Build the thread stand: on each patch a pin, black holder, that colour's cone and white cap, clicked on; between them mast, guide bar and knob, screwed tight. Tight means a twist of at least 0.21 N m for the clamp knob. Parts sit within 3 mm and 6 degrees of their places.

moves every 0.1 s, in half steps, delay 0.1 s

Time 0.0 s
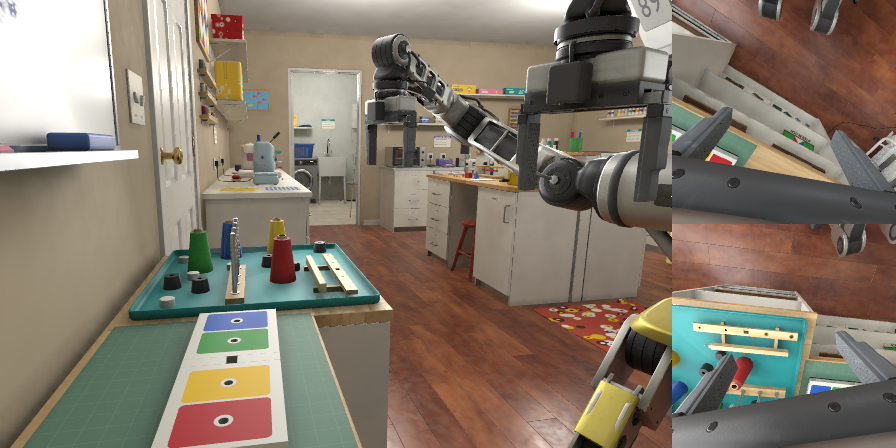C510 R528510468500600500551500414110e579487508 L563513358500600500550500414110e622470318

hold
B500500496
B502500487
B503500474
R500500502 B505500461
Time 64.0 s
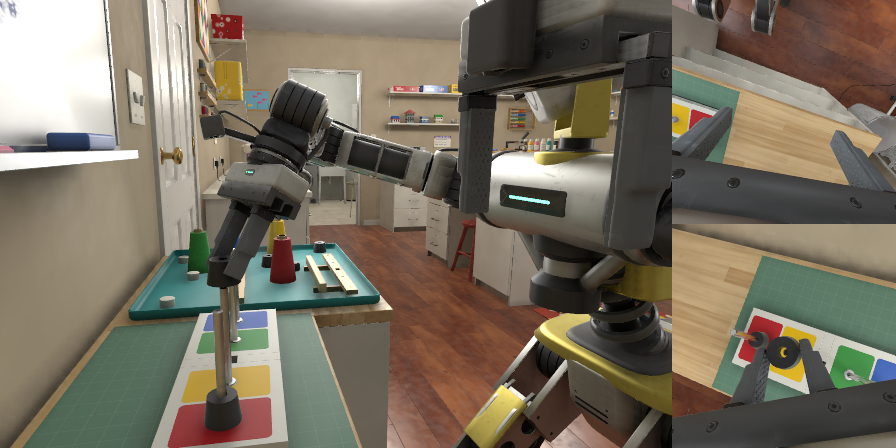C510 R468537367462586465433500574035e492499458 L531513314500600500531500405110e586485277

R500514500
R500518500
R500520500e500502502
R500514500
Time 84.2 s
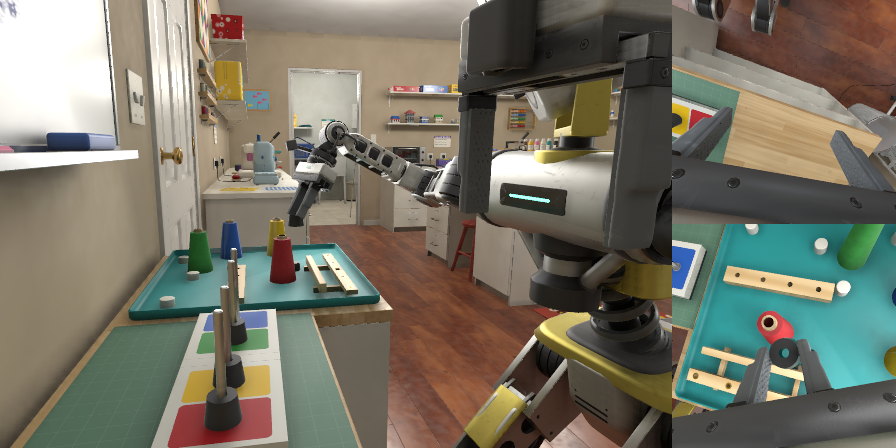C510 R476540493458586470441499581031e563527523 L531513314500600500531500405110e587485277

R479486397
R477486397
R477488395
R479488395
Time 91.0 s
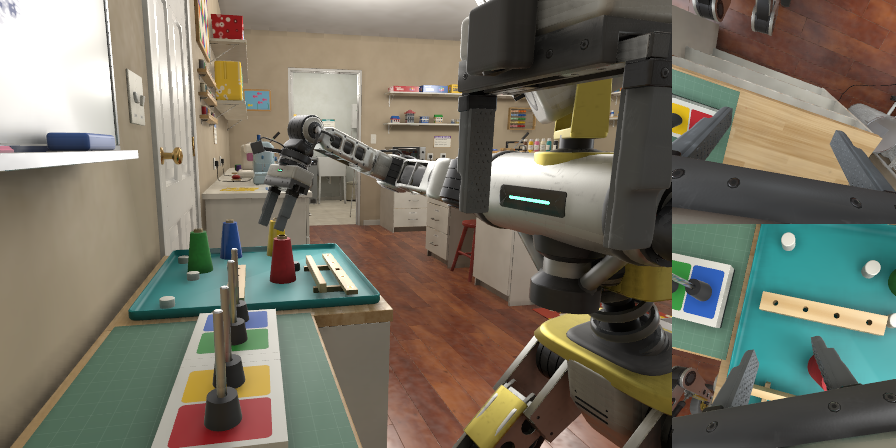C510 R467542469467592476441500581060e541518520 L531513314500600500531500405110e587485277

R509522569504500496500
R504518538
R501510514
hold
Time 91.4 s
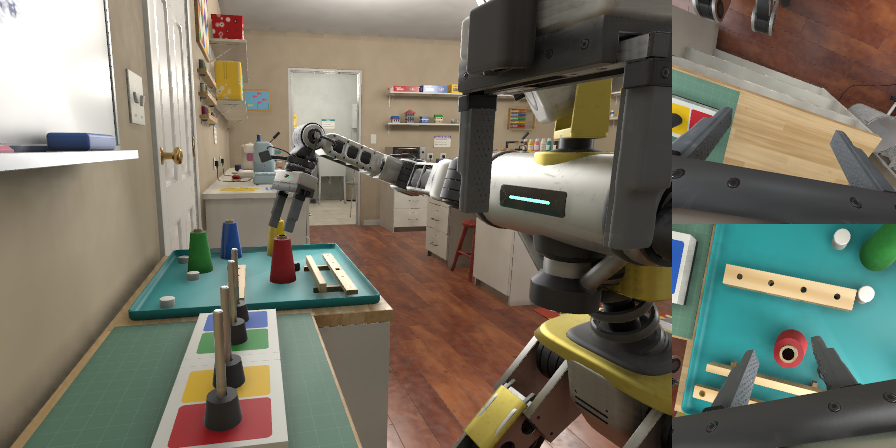C510 R469547484471593479441500581060e548520522 L531513314500600500531500405110e587485277

R500500500
hold
R500512500
R500536498e508508500
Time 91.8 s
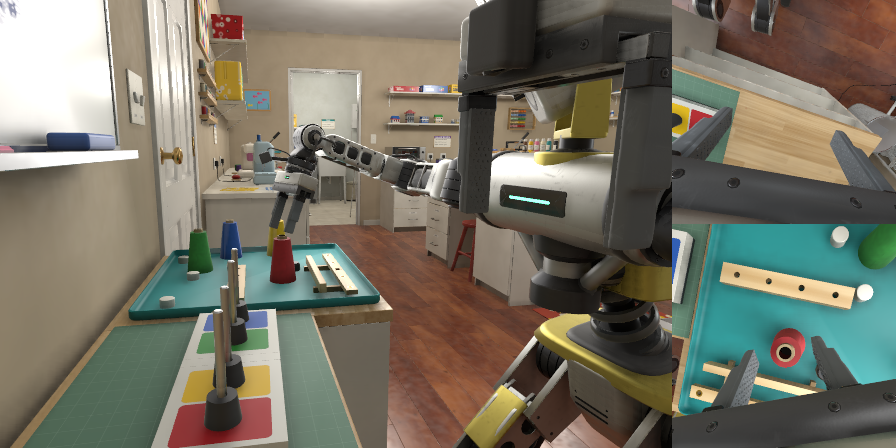C510 R469547485470593479441499581060e549520522 L531513314500600500531500405110e587485277

R502550500500500498500e512512501
R500546500
R500534500
R502522500
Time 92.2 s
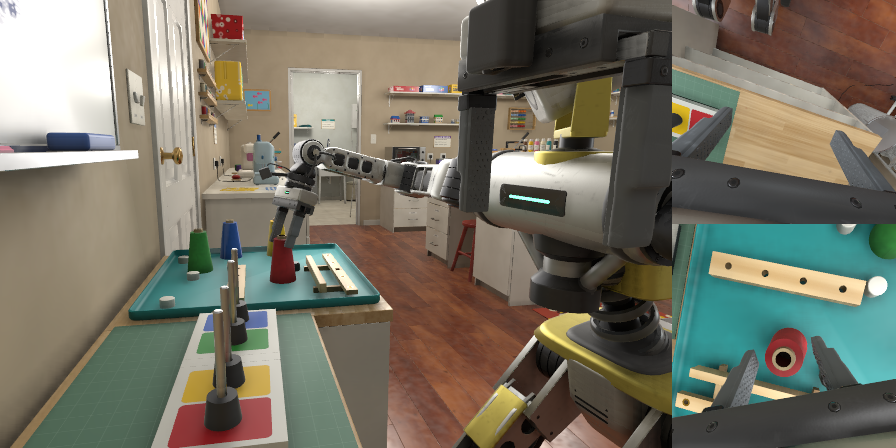C510 R469557485471593479441500581060e551521522 L531513314500600500530500405110e587485277

R500508500
hold
hold
R500500500500500500477
hold
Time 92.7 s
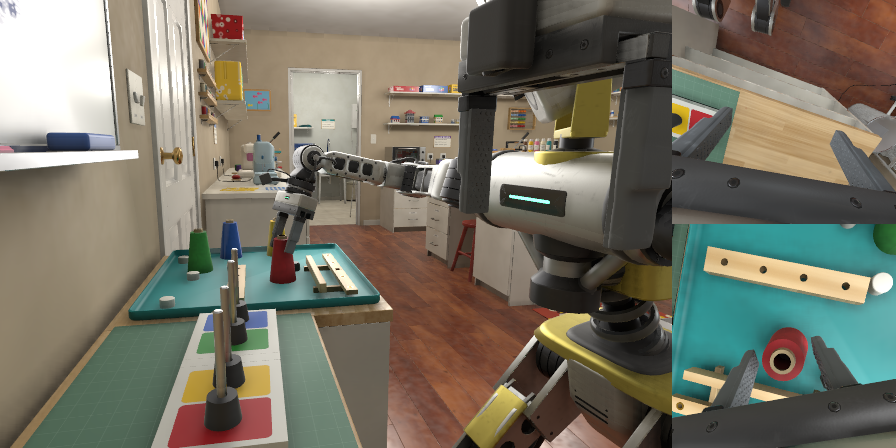C510 R470559485471593479441500581060e551522522 L531513314500600500531500405110e587485277

hold
hold
R500496496
R501478478500498500492
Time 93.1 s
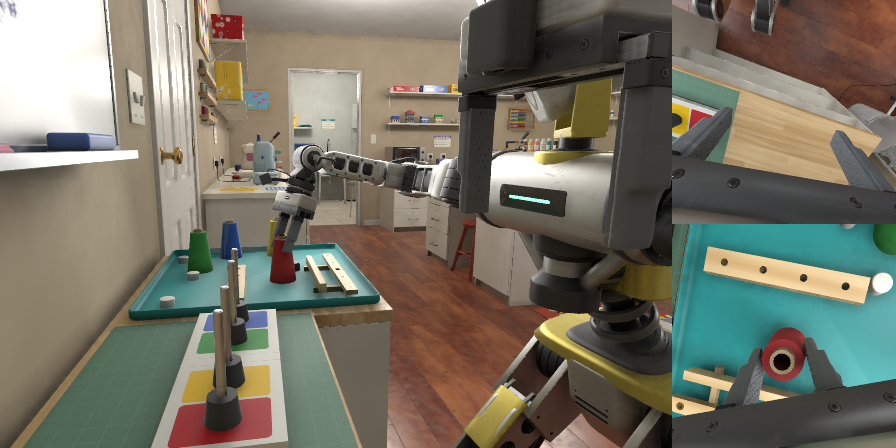C510 R470558485471593479441500581044e551522522 L531513314500600500531500405110e587485277

R500458454500496500500
R499446430500494500500
R500442412500492500500
R501442404500492500500
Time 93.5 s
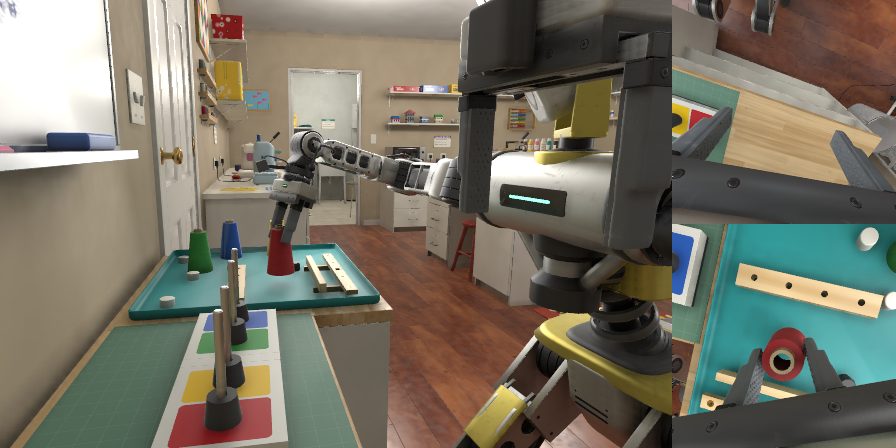C510 R470549473472594478438500579044e546520521 L531513314500600500531500405110e587485277

R501442404500492500500
R501442404498492500500
R501442404498492500500
R501442406500490500500e432460457
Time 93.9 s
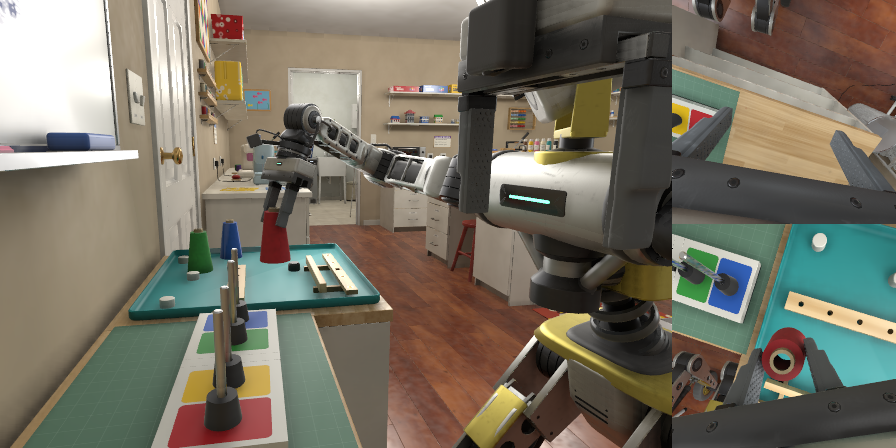C510 R470537452474594476434500575044e531514516 L531513314500600500531500405110e587485277

R501444406500490500500e436452451
R501446402500492502500
R501452400498492502500
R501460398498490500500
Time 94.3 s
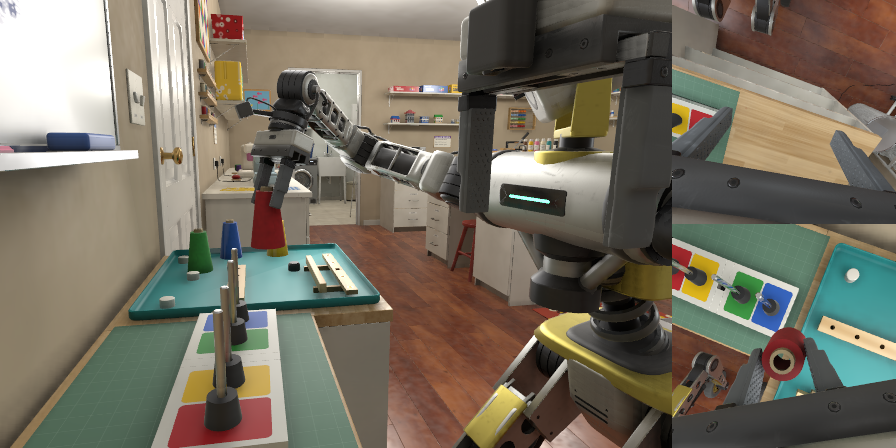C510 R470525431475594475429499570044e516504505 L531513314500600500531500405110e587485277

R501468396500490500500
R501476392500490500500e454460420
R501484390498490500500e462464420
R501492390498490502500
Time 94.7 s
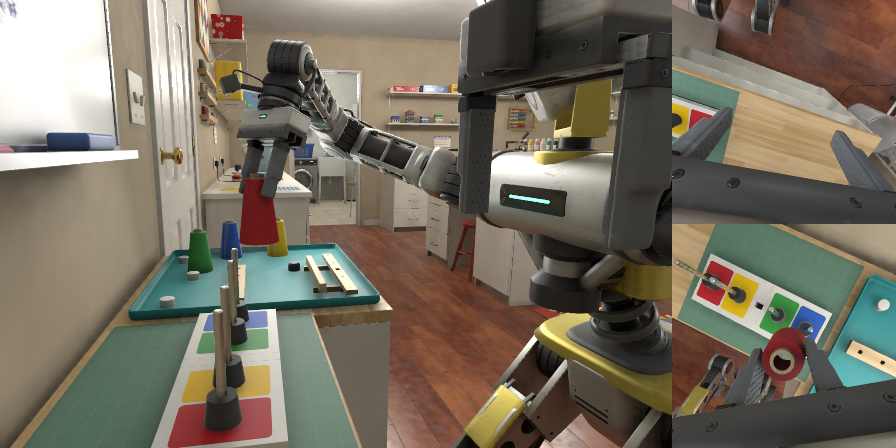C510 R470519408477594473424500564044e505495488 L531513314500600500531500405110e587485277

R501498390500492502500
R501500390500490500500
R501500390500490500500
R499500390498490502500
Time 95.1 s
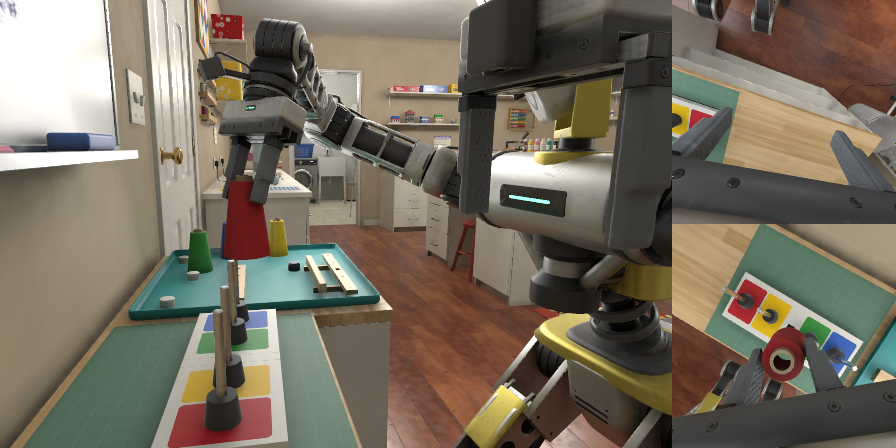C510 R471518383479594472419500559044e497490469 L531513314500600500531500405110e587485277

R501500390498490502500
R501504390500490500500
R501508394500492500500
R500514416498492502500
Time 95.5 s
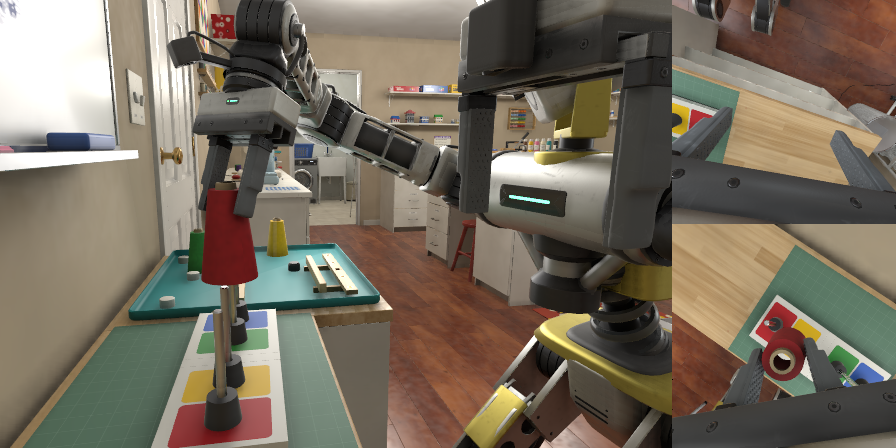C510 R471519359482594470415500553044e495488446 L531513314500600500531500405110e587485277

R499514442498494502500
R499508472
R500502490
hold
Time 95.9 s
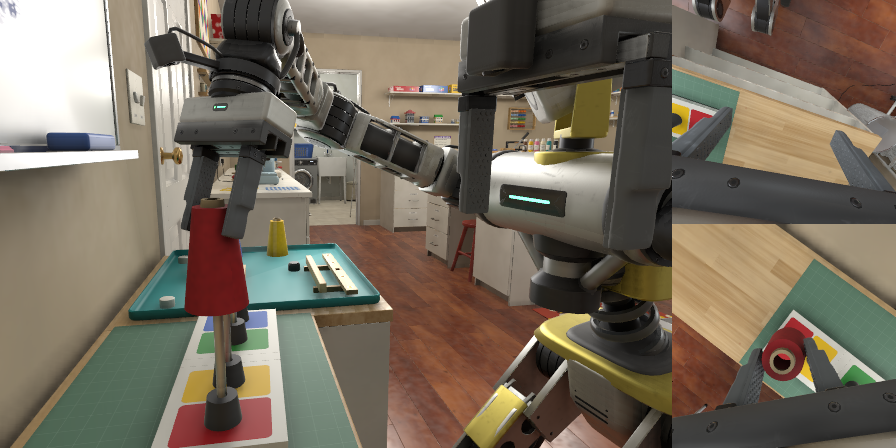C510 R471521348482593469413500550044e497490433 L531513314500600500531500405110e587485277

hold
R500504502
R500512504
R500530504
R500548502
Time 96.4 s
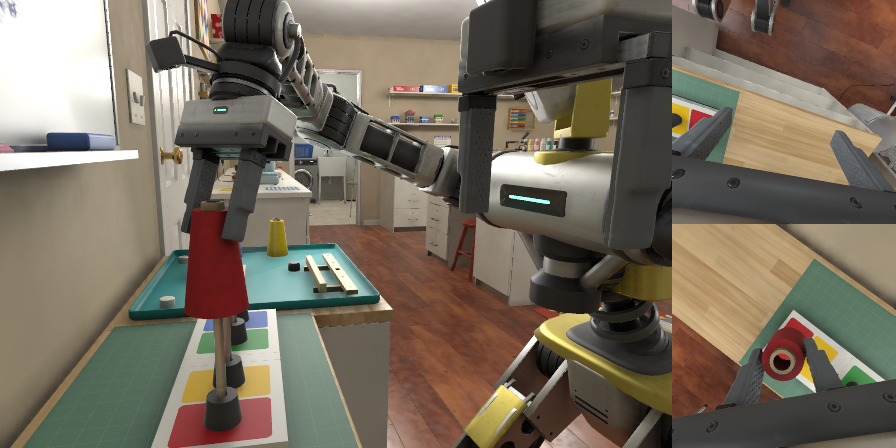C510 R471523348482593469413500550044e496490434 L531513314500600500531500405110e587485277

R500568500e490522510
R500582500
R500586500
R500584500
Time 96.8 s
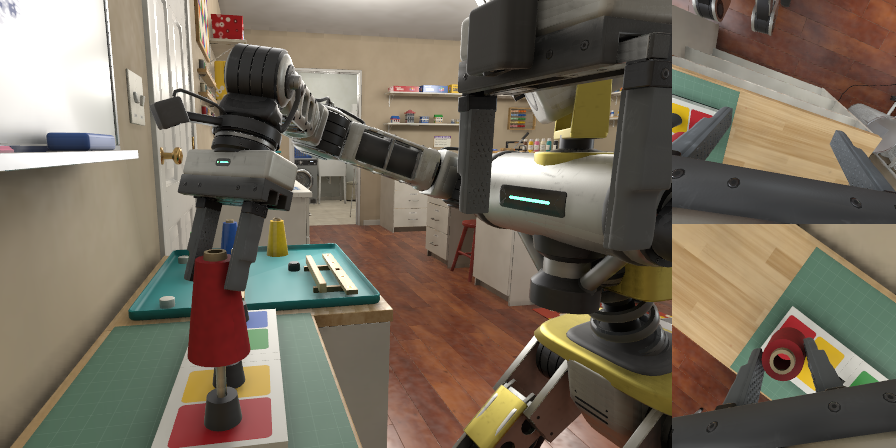C510 R471537349482593469413500550044e494495436 L531513314500600500531500405110e587485277

R502574500
R502558500
R500530500
hold
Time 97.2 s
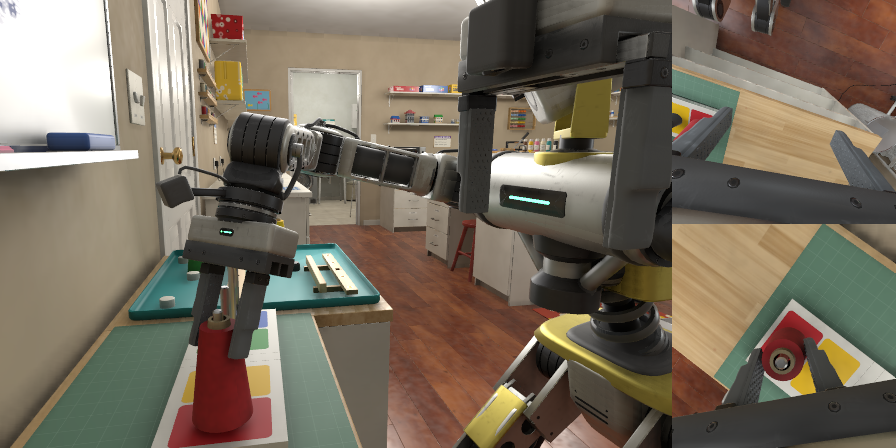C510 R471553348482593469413500550044e492503437 L531513314500600500531500405110e587485277

hold
R500502500502500500516
hold
hold
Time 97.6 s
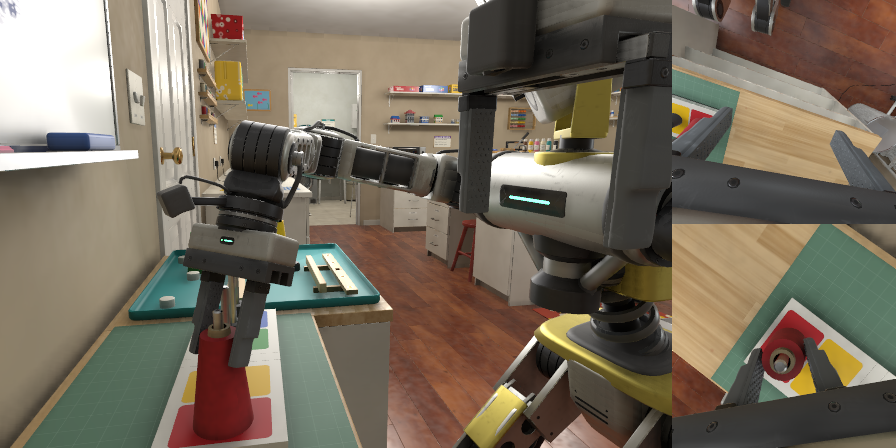C510 R471554349482593469413500550057e492503437 L531513314500600500531500405110e587485277

hold
R500482500
R500452502
R499430520500502500500
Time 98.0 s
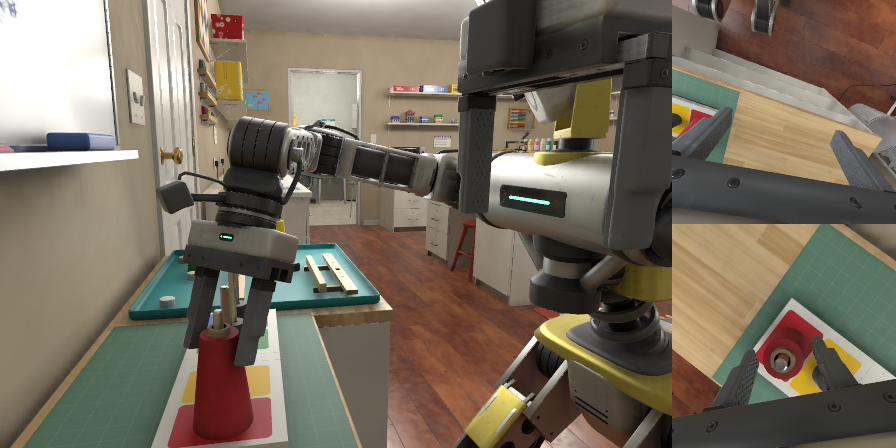C510 R471551349482593470413499550060e492503437 L531513314500600500531500405110e587485277

R495426552500506498500
R494440580500508498500
R493460598502510498500
R493480606502512498500
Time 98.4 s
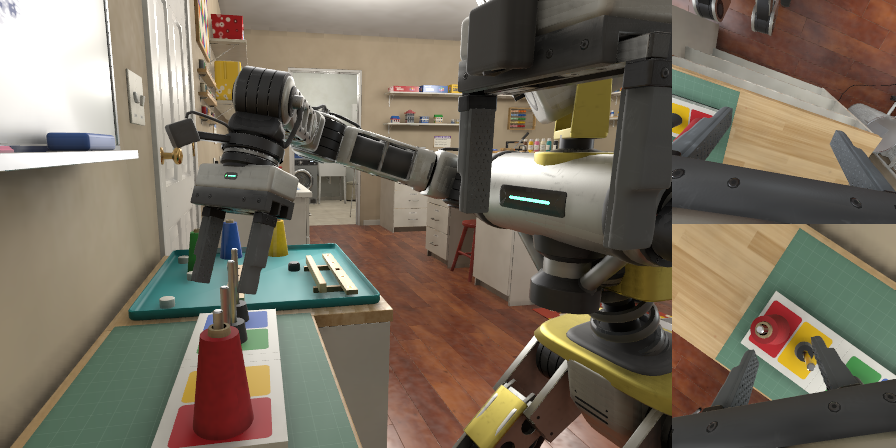C510 R470537361481594470416500554060e493496446 L531513314500600500531500405110e587485277

R493494610502512498500
R491500610502512498500
R491500612502512498500e523504593
R493500612502512498500
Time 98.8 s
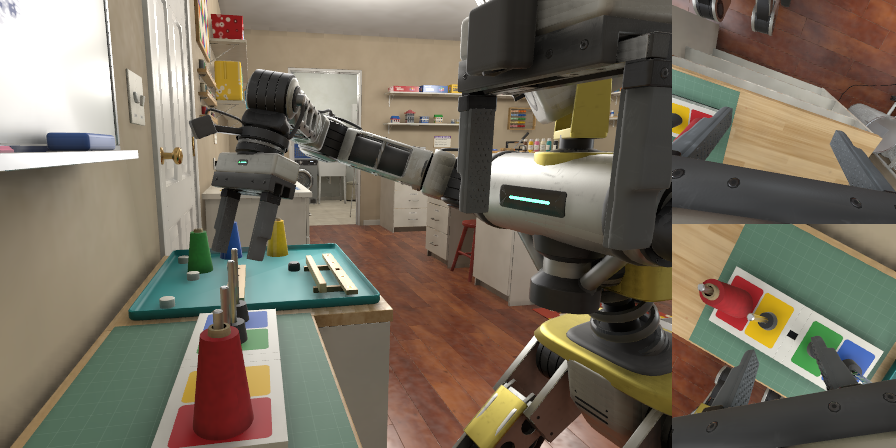C510 R468535385479594473421500561060e495497467 L531513314500600500531500405110e587485277

R495502610502512498500
R493504610502512498500
R491504610502512498500
R493506610502512498500
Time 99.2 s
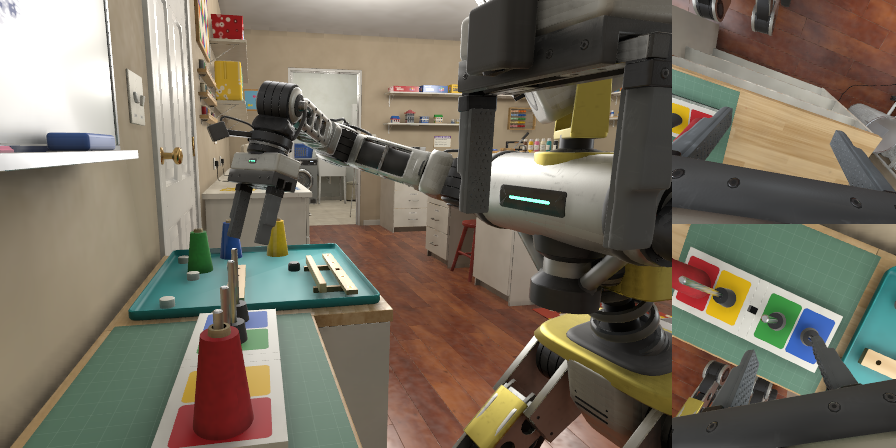C510 R467536410478594476427500568060e502500487 L531513314500600500531500405110e587485277

R493508610502512498500
R493508612504512498500
R493508610502512498500
R493510610502510498500e557522553
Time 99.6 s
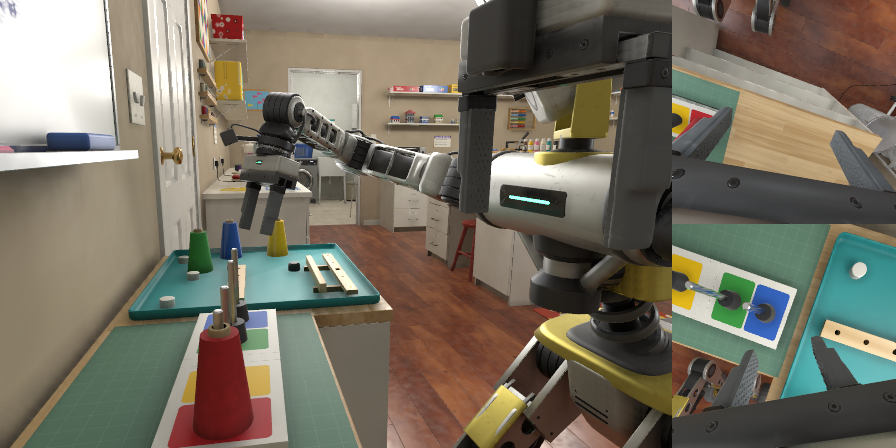C510 R465537434477595479434500575060e513506502 L531513314500600500531500405110e587485277

R493510610502512498500e556520545
R493510610502512498500e554520539
R493510610502512498500
R493508610502512498500
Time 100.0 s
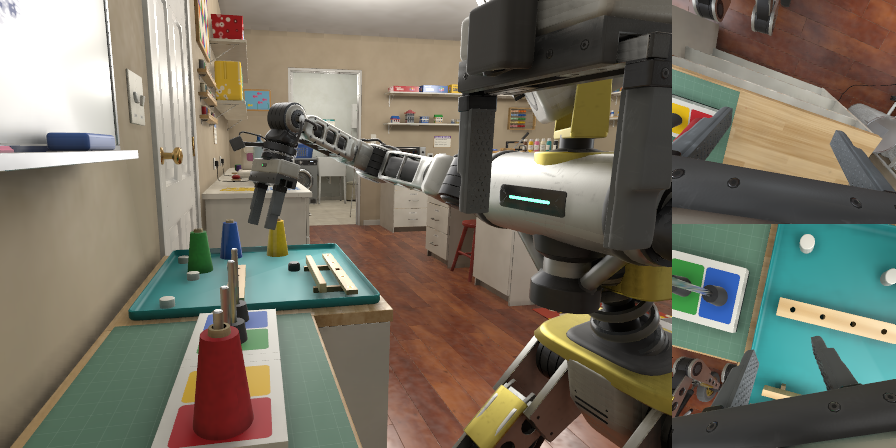C510 R464539458476595482440500580060e526511513 L531513314500600500531500405110e587485277

R493510610502512498500
R493510610502512498500
R493510612502512498500
R493510610502512498500
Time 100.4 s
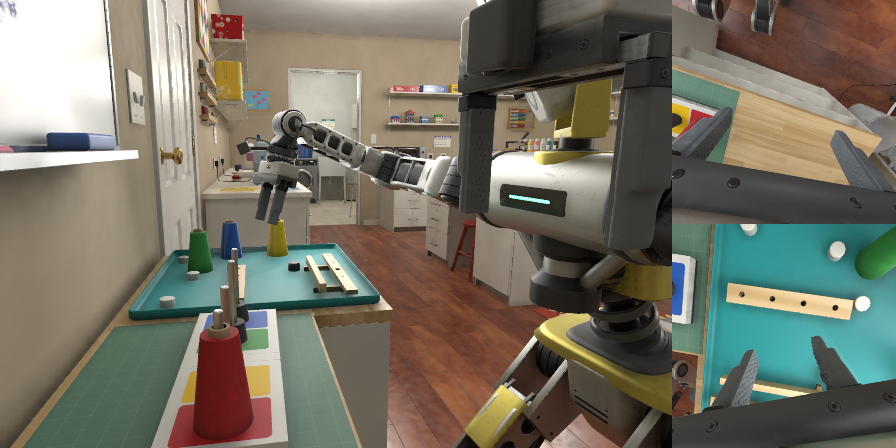C510 R462541482476596485448501585060e535515518 L531513314500600500531500405110e587485277

R493508610502512498500
R493508610502512498500
R493510610502512498500
R493510610502512498500
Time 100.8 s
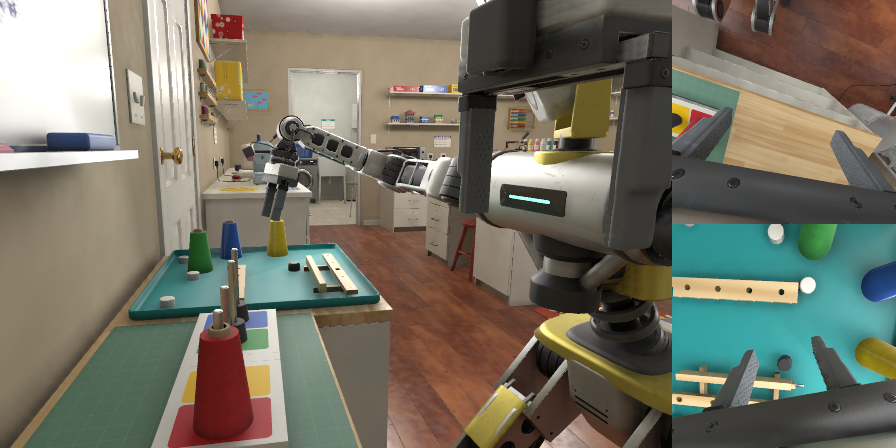C510 R461543506477596488455501589060e540517519 L531513314500600500531500405110e587485277

R493510610502512500500
R491508610502512500500
R491508610502512498500
R491508596504512498500
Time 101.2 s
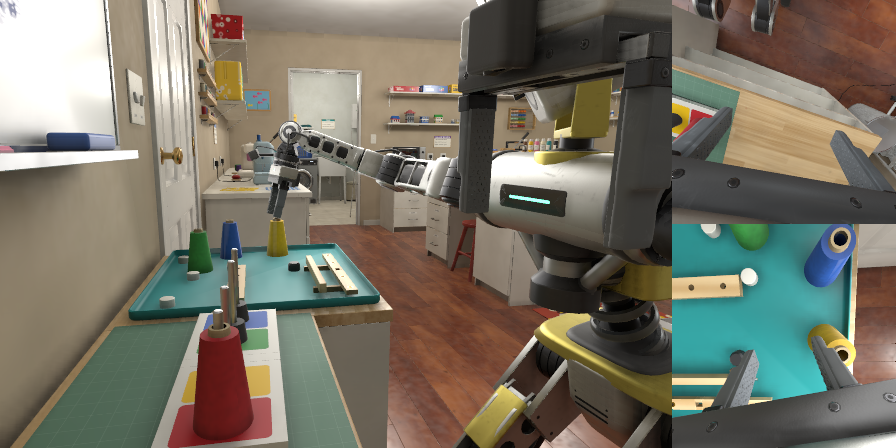C510 R459545530477597490463501593060e539517519 L531513314500600500531500405110e587485277

R494506576504510500500
R496502548
R497502520
hold
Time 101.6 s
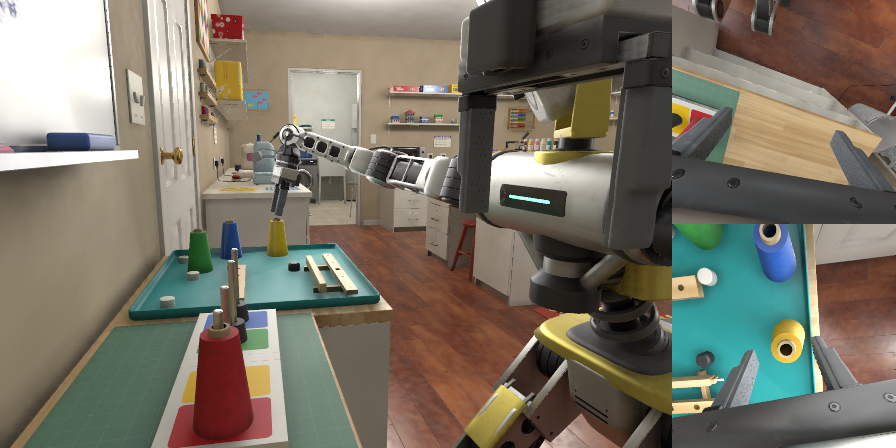C510 R458547545477597492468500595060e532514516 L531513314500600500531500405110e587485277

hold
R498524498
R498548498
R498552498
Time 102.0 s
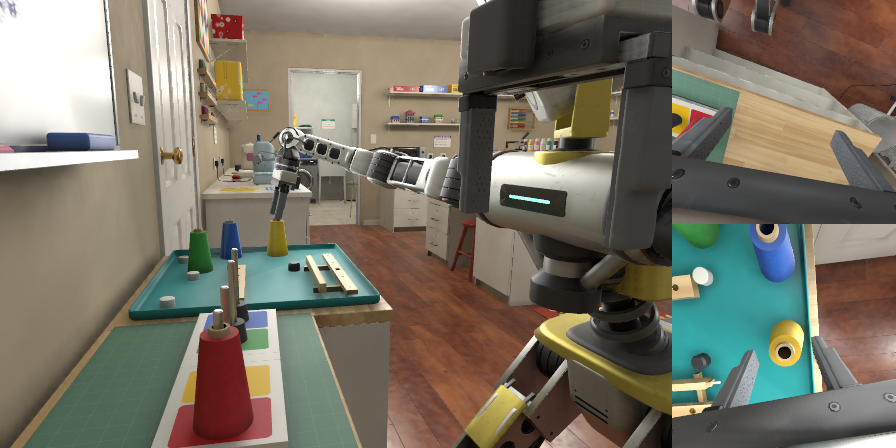C510 R458550544477597493469499595060e533515517 L531513314500600500531500405110e587485277

R500540500
R500526500
R500512500
hold
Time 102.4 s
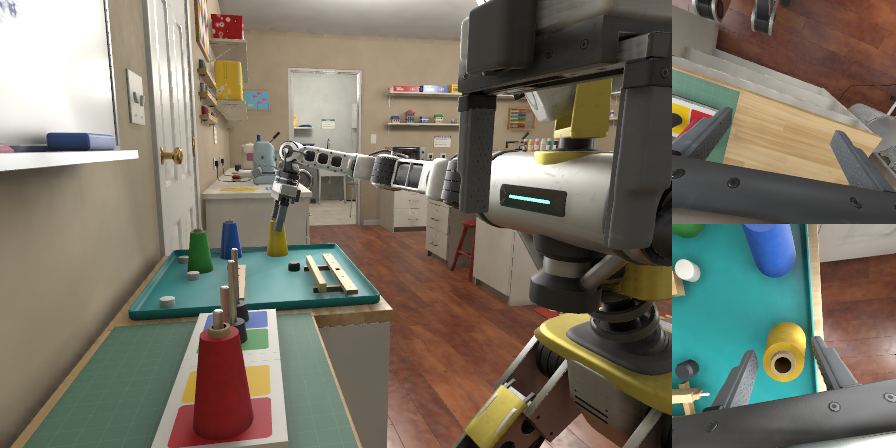C510 R458558544477597493469500595060e535516518 L531513314500600500531500405110e587485277

hold
R500500500500502500477
hold
hold
hold
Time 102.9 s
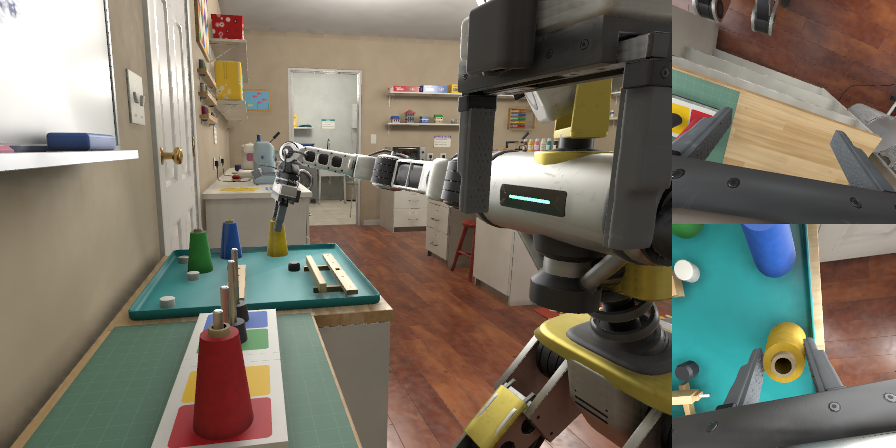C510 R458558544477597493469500595043e535517518 L531513314500600500531500405110e587485277

R500498496
R501486474500496500493
R503470448500494500504
R504462420500492500500
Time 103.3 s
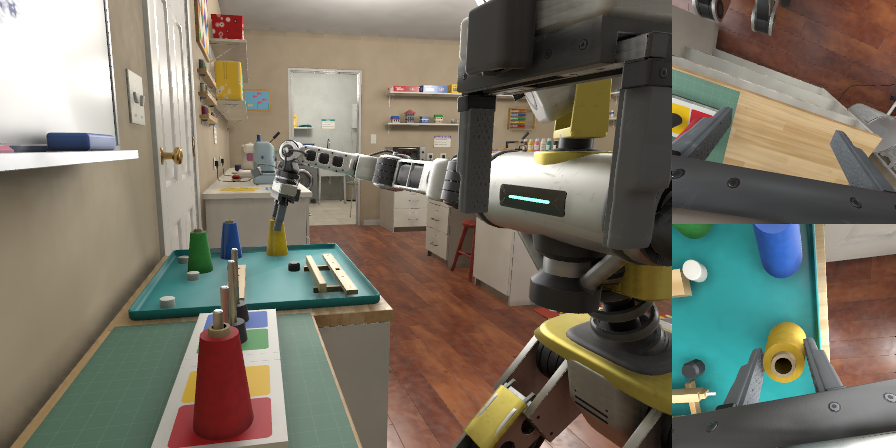C510 R458556541477597493468499595043e536517518 L531513314500600500531500405110e587485277

R505462402498490500500
R505464394498488498500
R505466394498488498500
R505466392500490500500
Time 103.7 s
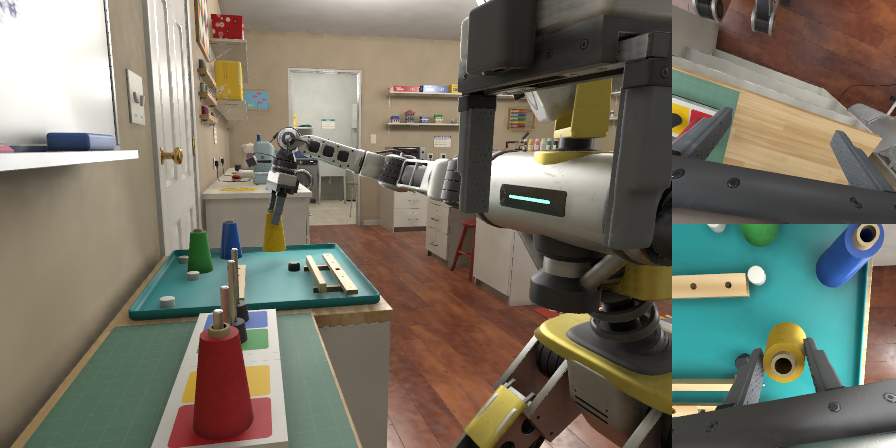C510 R459548520478597491461500592043e540517520 L531513314500600500531500405110e587485277

R505466392500490500500
R505466392498488500500
R505466392498488500500
R505466392498488500500
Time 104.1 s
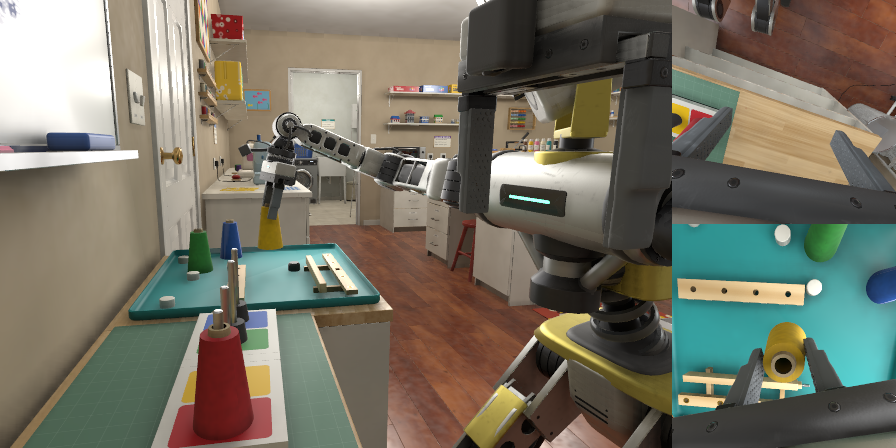C510 R460541496479597489453499588043e538516519 L531513314500600500531500405110e587485277

R505464394500490500500
R505464394500490500500e459480476
R505464392498488500500
R505466394498488500500
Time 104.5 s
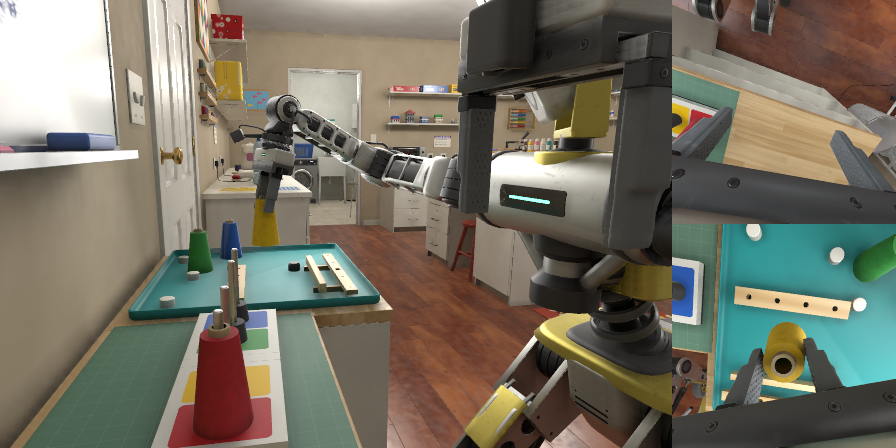C510 R462533473479597488446499584043e529513515 L531513314500600500531500405110e587485277

R505468394500490500500
R505466394500490500500
R505464394500488500500
R505468394500488500500e449466445
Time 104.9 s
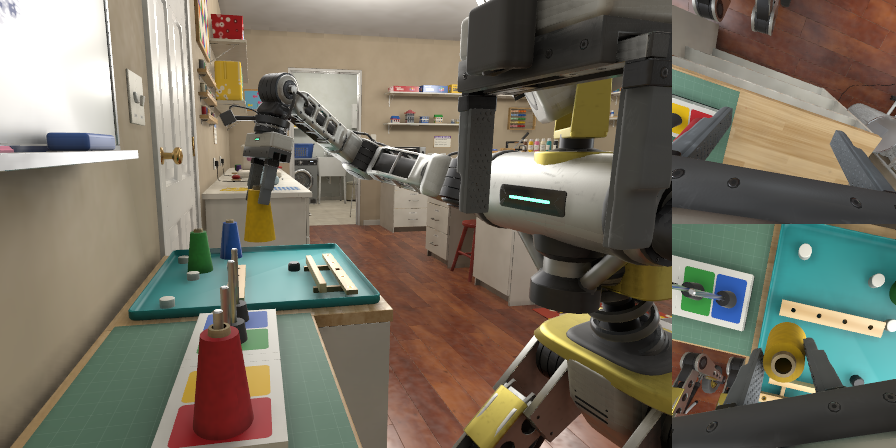C510 R463526450481597486440499580043e518508506 L531513314500600500531500405110e587485277

R505470392498490500500e451466440
R505476392498490500500e455466436
R507480390500488500500
R505486390500488500500
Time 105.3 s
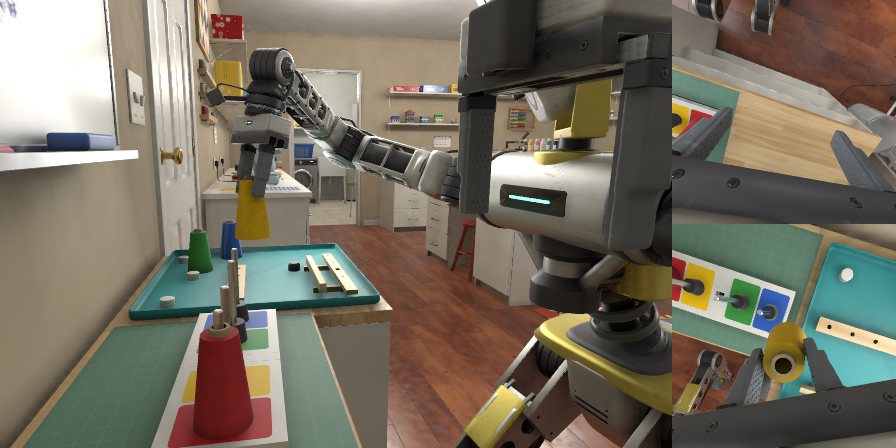C510 R464520426482597484433500574043e506500493 L531513314500600500531500405110e587485277

R505490390498488500500
R505496390498488500500
R507498388500488502500
R507500388500490502500
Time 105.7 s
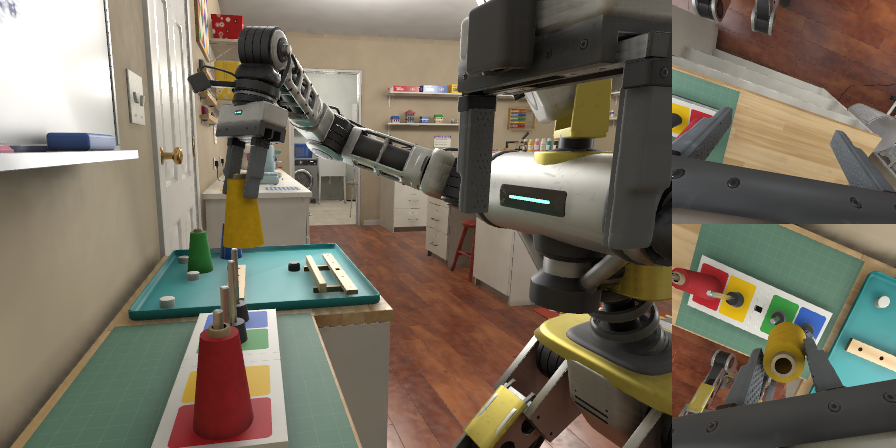C510 R465519402484597482427500568043e498495476 L531513314500600500531500405110e587485277

R505500390500490500500
R505504390498488500500
R505508394498488500500
R504512416500492502500
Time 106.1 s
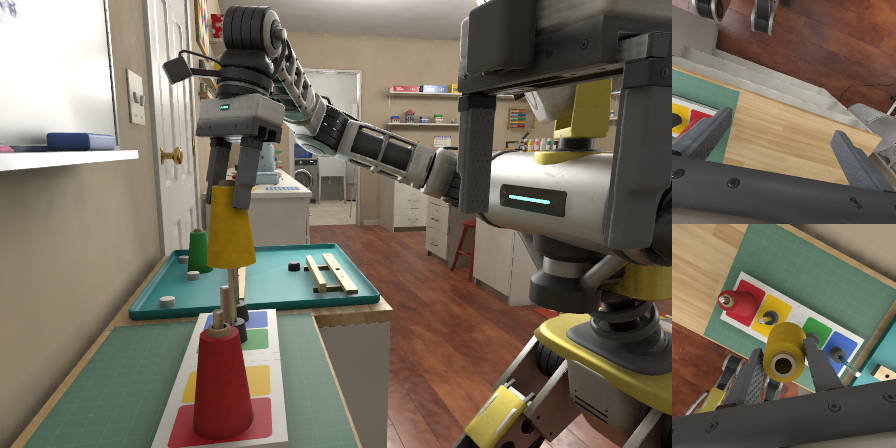C510 R467519378486597481421500562043e494493455 L531513314500600500531500405110e587485277

R503514440500494502500
R501510470
hold
hold
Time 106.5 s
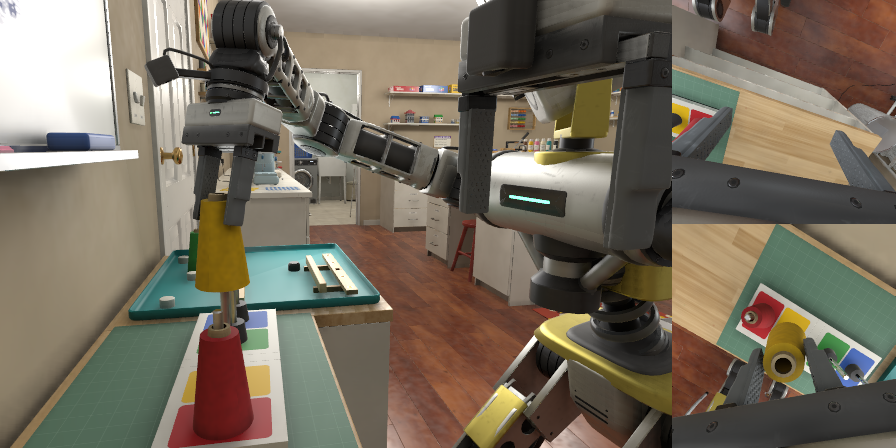C510 R467522367486597481419500559043e494493443 L531513314500600500531500405110e587485277

hold
R502502500
R504508500500500502500
R502528502
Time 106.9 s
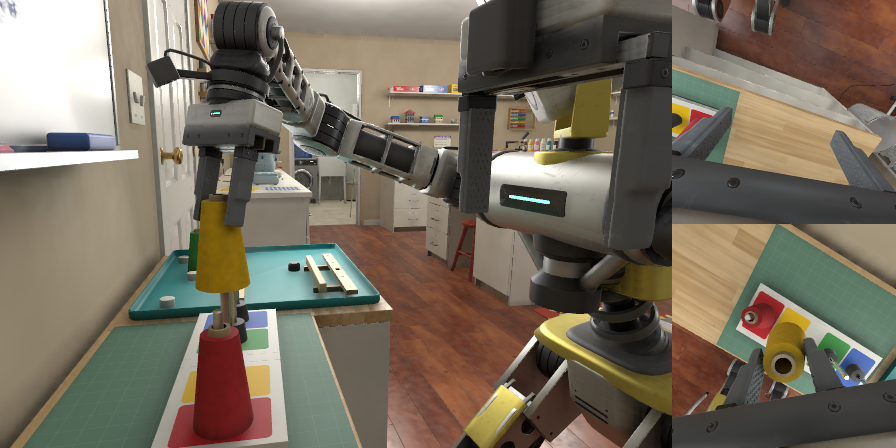C510 R468522367486597481419500559043e494493443 L531513314500600500531500405110e587485277

R500548502
R500568500
R500582500e489534513
R500588500e491534516
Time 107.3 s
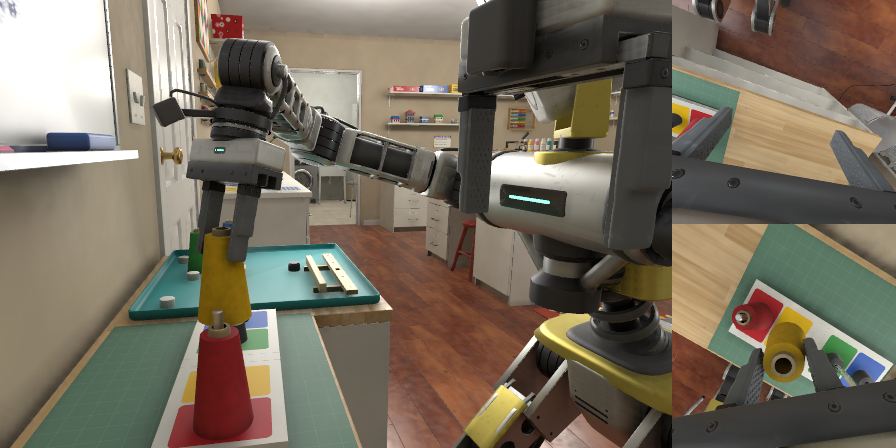C510 R468534367485597481419499559043e492498445 L531513314500600500531500405110e587485277

R500584502
R502572500
R502556500
R500532502
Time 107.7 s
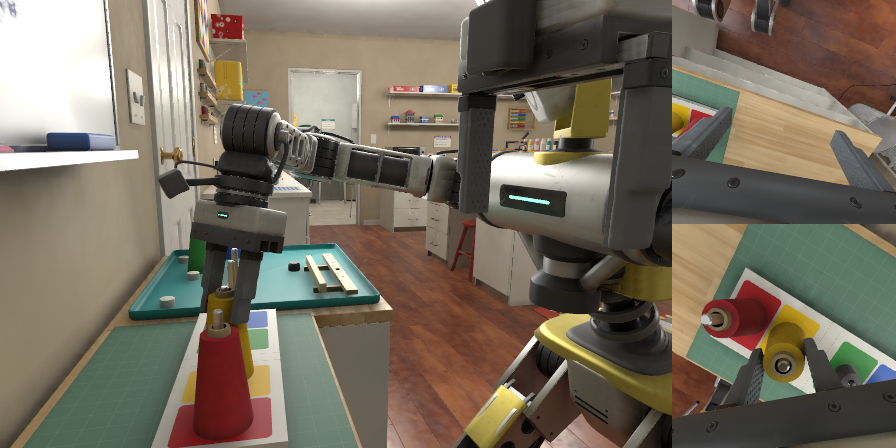C510 R468551367485597481419499559043e490505448 L531513314500600500531500405110e587485277

hold
hold
hold
R500500500500500500500
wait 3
R500500500500500500516
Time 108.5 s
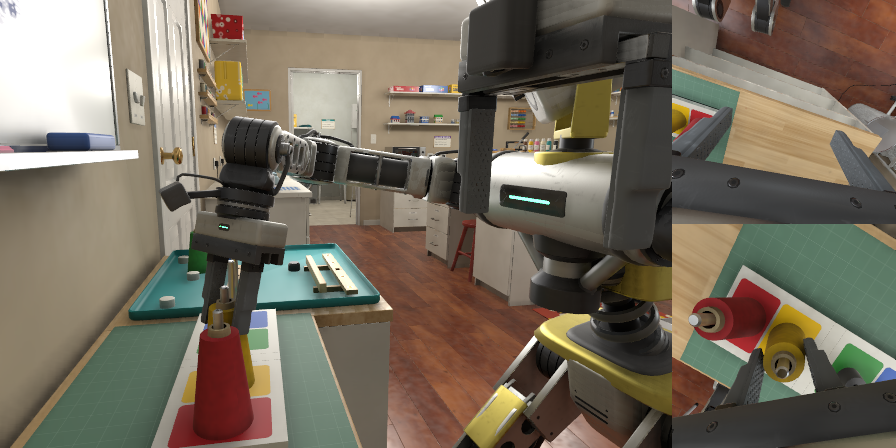C510 R468553367485597480419499559043e490507448 L531513314500600500531500405110e587485277

hold
hold
hold
R500488500
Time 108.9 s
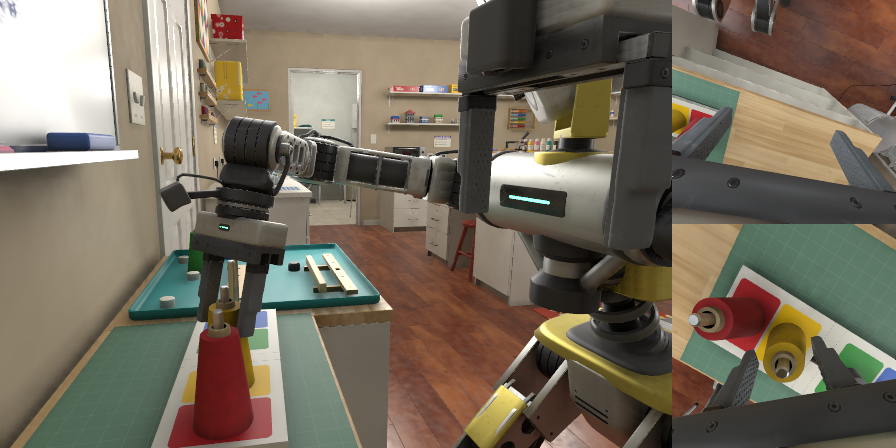C510 R468553367485597480419499559059e490507448 L531513314500600500531500405110e587485277

R500460500
R498434510500502500500
R488420531500508500500
R477426559498514500500
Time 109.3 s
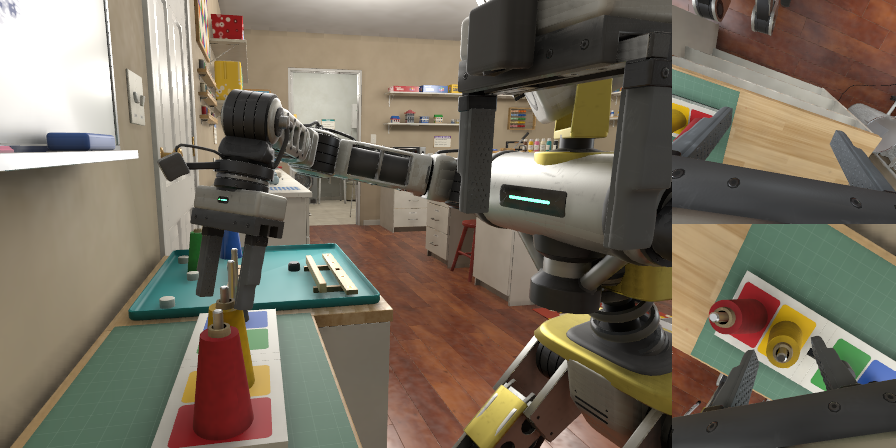C510 R467543368484597480420499560059e491503449 L531513314500600500531500405110e587485277

R468452583496518502500
R461478598496520502500
R459492604496522504500
R459496604498524504500
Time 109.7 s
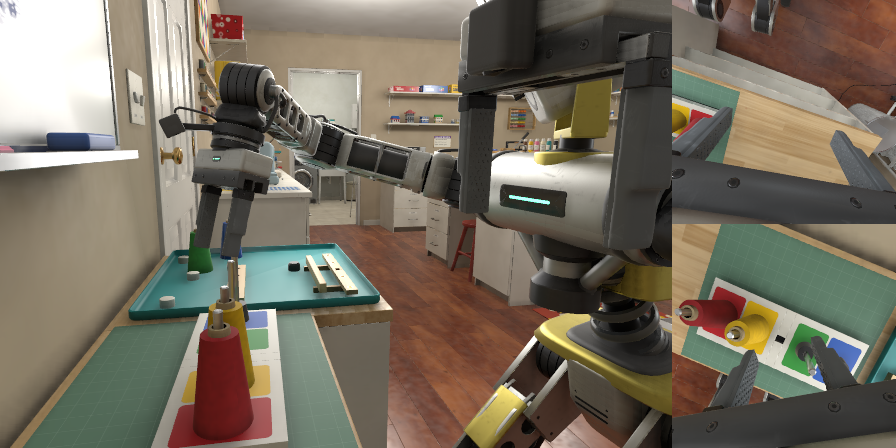C510 R460534387480596480429500570059e493500462 L531513314500600500531500405110e587485277

R461498604498524504500
R461500604498522504500
R459502604498522504500
R459504604498524504500e531506562
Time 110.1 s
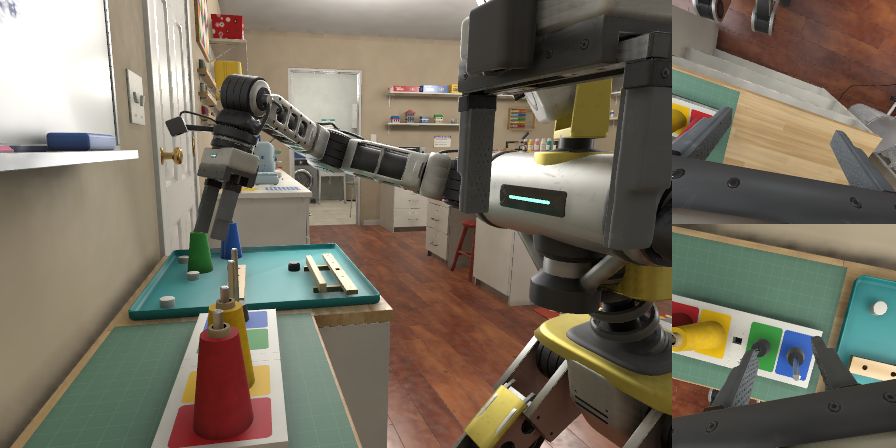C510 R451534410474595482442500582059e497503479 L531513314500600500531500405110e587485277

R459506604498524504500
R459506606498522506500
R459510606500522506500
R461512604500524504500
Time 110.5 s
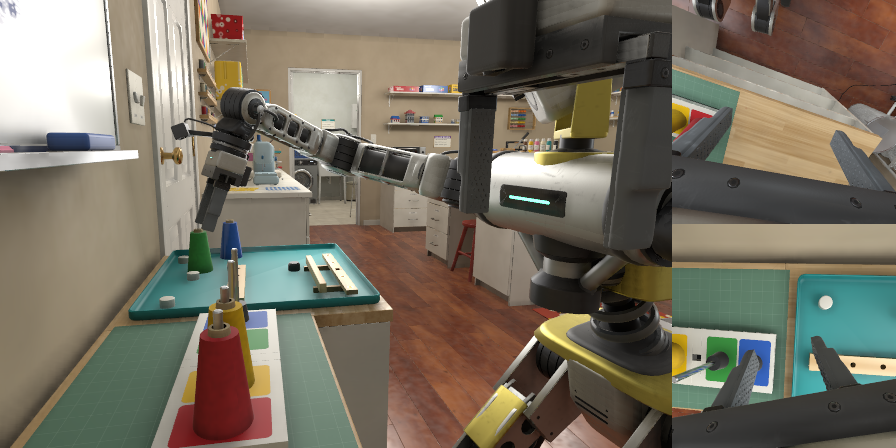C510 R442535433467593485458500591059e504505492 L531513314500600500531500405110e587485277

R461514604500524504500
R461514604500522506500
R459514606500522506500
R459514606500524506500
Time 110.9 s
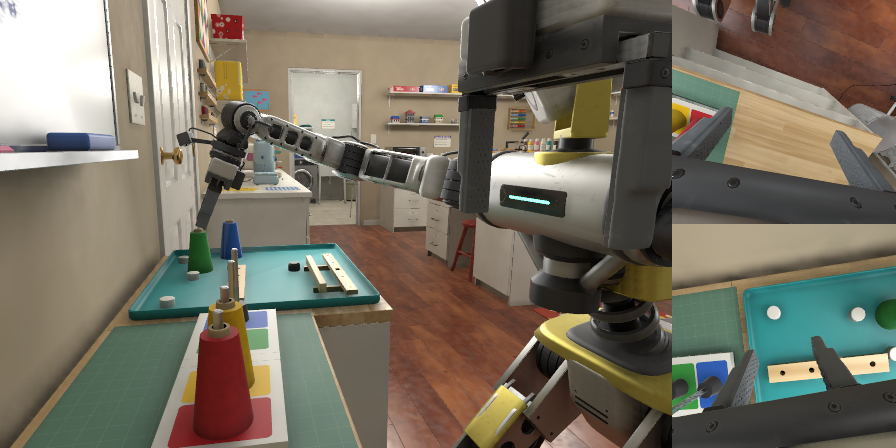C510 R434538456462592491474499597059e510509500 L531513314500600500531500405110e587485277

R461514604500524506500
R461514604500522506500
R461514606500522506500e510500508
R461514606500524506500
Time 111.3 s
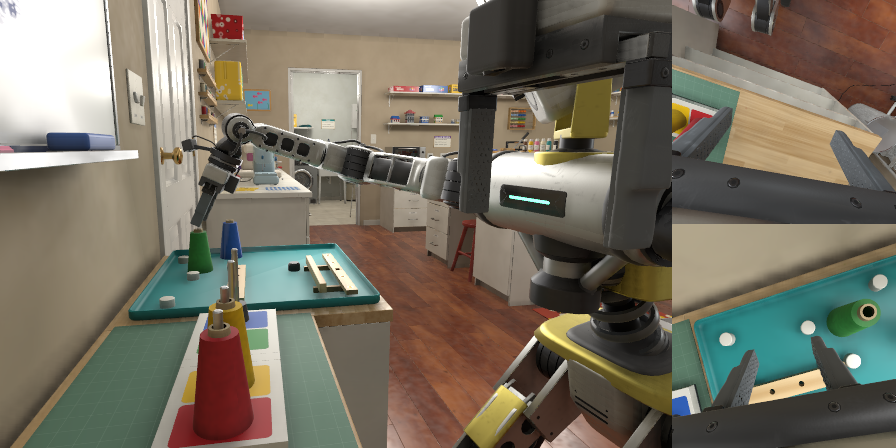C510 R425541479457590497491499600059e514511504 L531513314500600500531500405110e587485277

R461512604500524506500
R465518594500520504500
R475520571500516504500
R484518543500510504500
